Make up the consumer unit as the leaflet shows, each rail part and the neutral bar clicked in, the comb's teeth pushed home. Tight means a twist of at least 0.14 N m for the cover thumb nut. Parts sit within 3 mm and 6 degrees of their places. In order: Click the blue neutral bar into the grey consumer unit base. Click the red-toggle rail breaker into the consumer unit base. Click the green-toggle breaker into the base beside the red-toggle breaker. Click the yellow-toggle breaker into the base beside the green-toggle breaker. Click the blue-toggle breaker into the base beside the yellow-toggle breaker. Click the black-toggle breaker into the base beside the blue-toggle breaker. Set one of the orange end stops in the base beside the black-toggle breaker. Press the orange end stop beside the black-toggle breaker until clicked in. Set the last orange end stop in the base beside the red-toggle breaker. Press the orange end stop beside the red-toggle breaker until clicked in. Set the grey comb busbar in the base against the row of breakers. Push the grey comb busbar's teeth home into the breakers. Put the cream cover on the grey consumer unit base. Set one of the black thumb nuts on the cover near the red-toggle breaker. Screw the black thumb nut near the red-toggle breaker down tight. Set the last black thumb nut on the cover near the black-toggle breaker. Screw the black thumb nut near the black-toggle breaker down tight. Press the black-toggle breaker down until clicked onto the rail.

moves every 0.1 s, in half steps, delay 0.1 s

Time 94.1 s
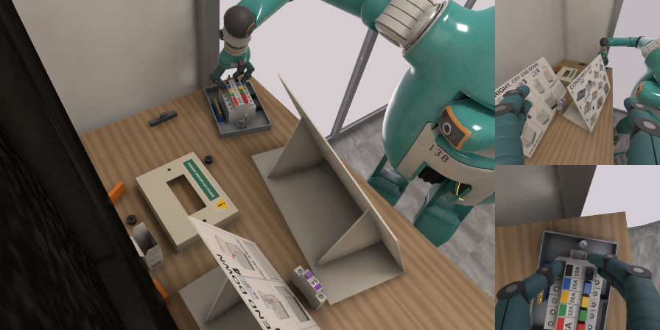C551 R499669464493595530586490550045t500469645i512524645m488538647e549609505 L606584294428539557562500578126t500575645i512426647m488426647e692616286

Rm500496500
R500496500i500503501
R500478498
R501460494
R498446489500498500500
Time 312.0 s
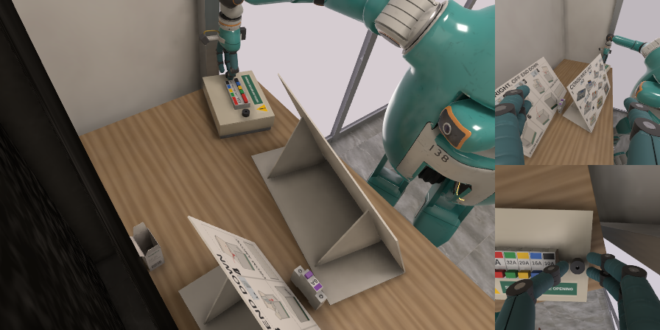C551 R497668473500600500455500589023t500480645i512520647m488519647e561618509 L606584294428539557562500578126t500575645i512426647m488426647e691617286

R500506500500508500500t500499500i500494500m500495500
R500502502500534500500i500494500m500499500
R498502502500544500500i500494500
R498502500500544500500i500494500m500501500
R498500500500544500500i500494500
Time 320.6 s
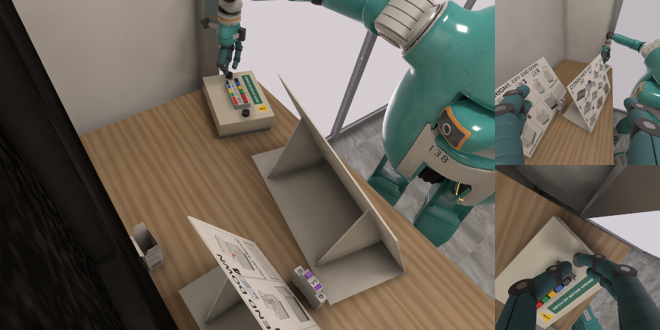C551 R497663472502600503539496592014t500483644i512510644m488520647e560618509 L607584294428539557562500578126t500575645i512426647m488426647e691617285

R517496467529500489500t500497501e450438484
R515502474520500490500i500504501e462450487
R509508487511500494500
R503508496
R500508500
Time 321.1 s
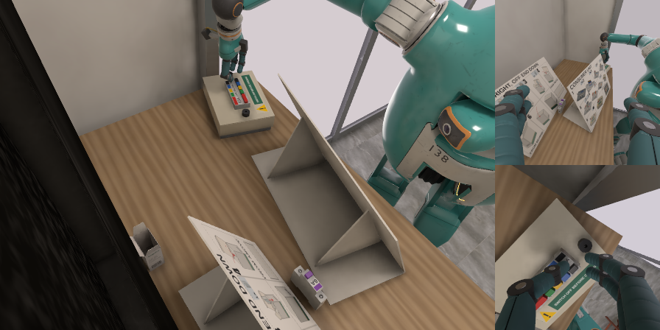C551 R501663466509597522537476590021t500480645i512518646m488519647e550607505 L606584294428539557562500578126t500575645i512426647m488426647e691617286

R500506500
hold
hold
R499500504
R501498506
R501504504
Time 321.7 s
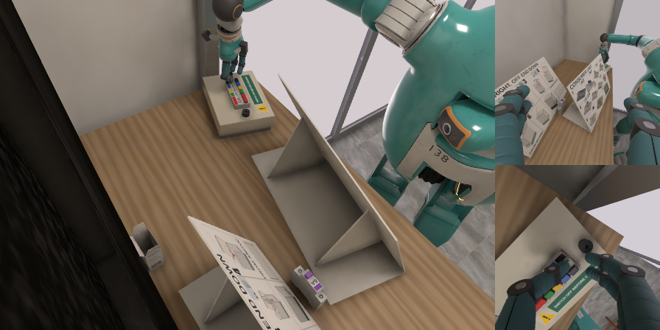C551 R501664467509597522537476590021t500480645i512519646m488519647e550607505 L606584294428539557562500578126t500575645i512426647m488426647e691617286

R500512502
R500518502
R500524502
R501528504t500495502
R503530507t500492504
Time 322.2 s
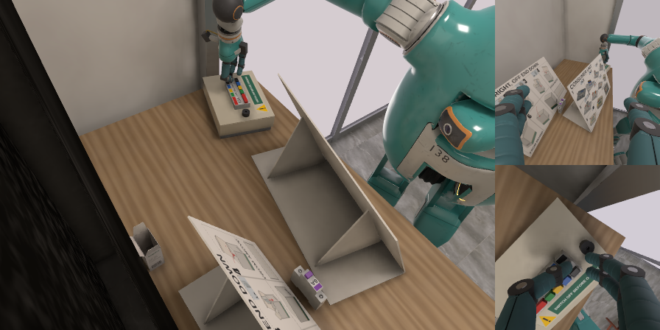C551 R500665466508597521537477590016t500485642i512519646m488519647e550608505 L607584294428539557562500578126t500575645i512426647m488426647e691617286

Rt500489505
Rt500487507
Rt500485508
Rt500483508
R506526513t500481508
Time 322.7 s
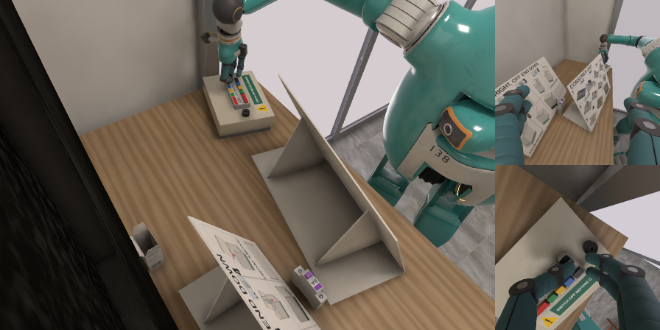C551 R500666466508598521537478590014t500488641i512519646m488519647e550608505 L607584294428539558562500578126t500575645i512426647m488426647e691617286

Rt500479508
R506526511t500478508
R506516511t500477508
R506506511t500476508
R502500509t500477506
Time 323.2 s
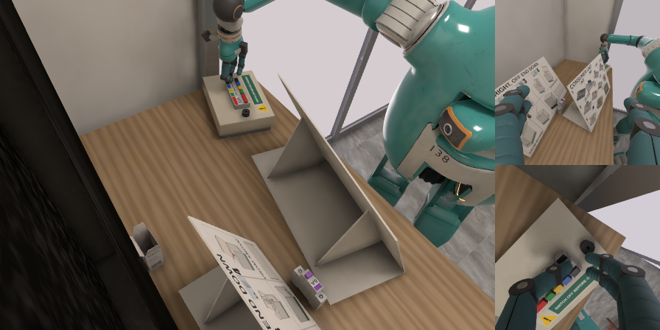C551 R501665467508597521537478590019t500483645i512519646m488519647e550608505 L607584294428539558562500578126t500575645i512426647m488426647e691617286

R502494502t500479505
R500490498t500482503
R498488498t500488501
R500492500t500498500
Rt500513497
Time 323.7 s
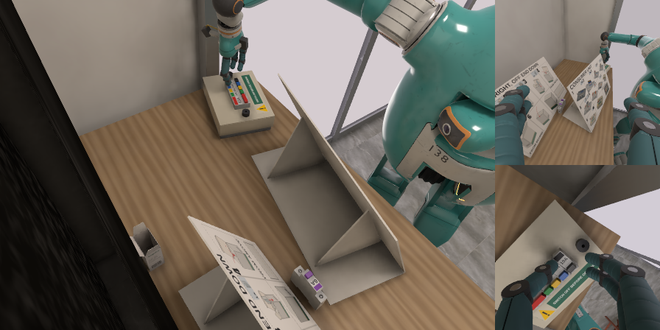C551 R501662467509597522537477590039t500462650i512519646m488519647e550607506 L606584294428539557562500578126t500575645i512426647m488426647e691617286

R500498500t500516496
Rt500514496
hold
hold
R500498500t500502500
R496488497498498502500t500501500
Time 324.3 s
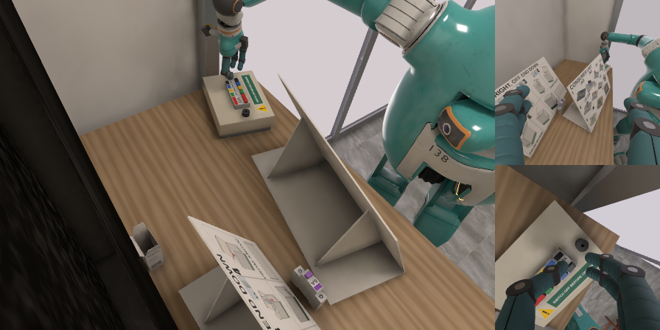C551 R501661467509597522537476590023t500479646i512519646m488519647e550607505 L606584294428539557562500578126t500575645i512426647m488426647e691617286

R490476490493492505500t500496500i500505500m500504500
R473476470483480515500t500487500i500513500m500513500
R456478453472468527500t500479500i500521500m500521500
R448476443469460535500i500518500e513526505
R446470439469454537500i500512500
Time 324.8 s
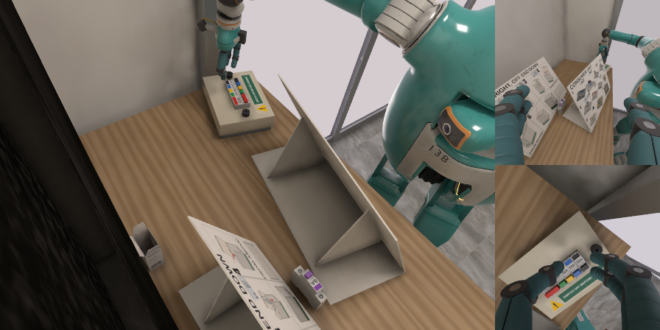C551 R495656461496599509525492596043t500469646i512529647m488529647e551609506 L606584294428539557562500578126t500575645i512426647m488426647e691617286

R451468438472452539500
R454468440475452544500
R460470442477452545500t500499500
R468474443481450545500
R476482446485452546500
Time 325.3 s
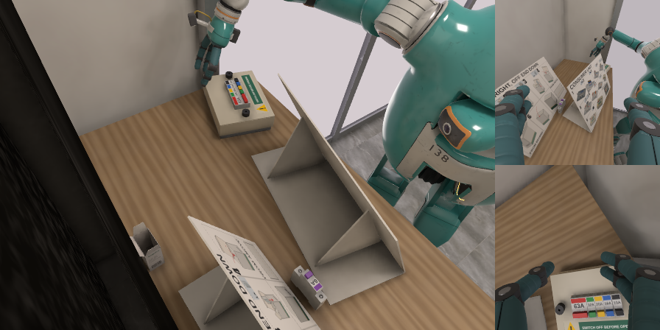C551 R481648443463589474478518596065t500458646i512540647m488540647e555619506 L606584294428539557562500578126t500575645i512426647m488426647e691617286

R481488448487452548500
R491500451491454547500
R502514456493460546500e536552491
R508518467495470536500
R508518481497480524500
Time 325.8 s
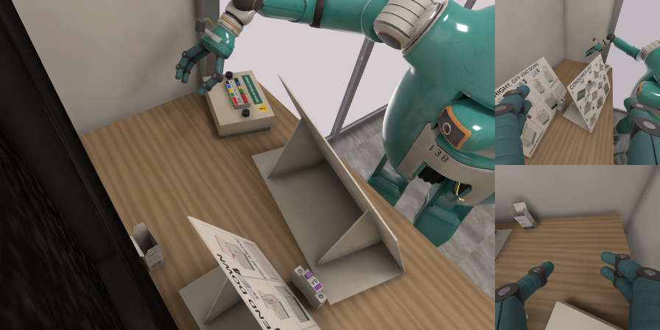C551 R477646428447564445433507574065t500458646i512540647m488540647e562634504 L606584294428539557562500578126t500575645i512426647m488426647e691617286

R506510489498488512500
R503504496
hold
hold
hold
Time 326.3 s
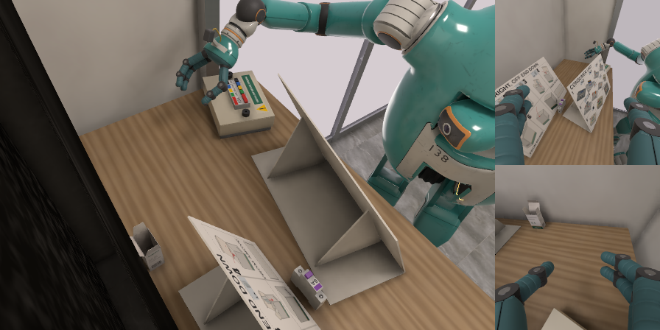C551 R478648425446557438425501566065t500458646i512540647m488540647e566638503 L606584294428539557562500578126t500575645i512426647m488426647e691617286

hold
hold
hold
hold
hold
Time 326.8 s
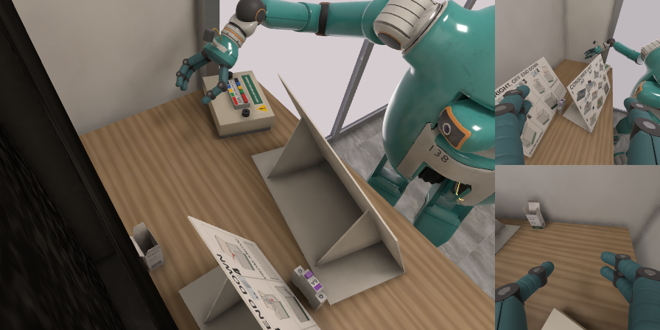C551 R478648425446557438425501566065t500458646i512540647m488540647e566638503 L606584294428539557562500578126t500575645i512426647m488426647e691617286

done
